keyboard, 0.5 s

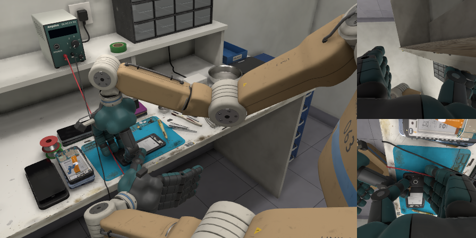R -186 601 700, 3 100 4, -63 -1 78, 40, tips 0 -34 180, 43 32 183, 14 32 183, -14 32 183, -43 32 183. L -51 628 640, 49 21 85, -84 -14 52, 156, tips 0 97 180, 43 -93 183, 14 -93 183, -14 -93 183, -43 -93 183. Camera 1398, -1 58 82, 100 2 0

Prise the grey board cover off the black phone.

R> x33 thumb 0 22 -7 index 0 -9 -2 middle 0 -9 -2 ring 0 -9 -2 little 0 -9 -2 L> d1 s1 x7
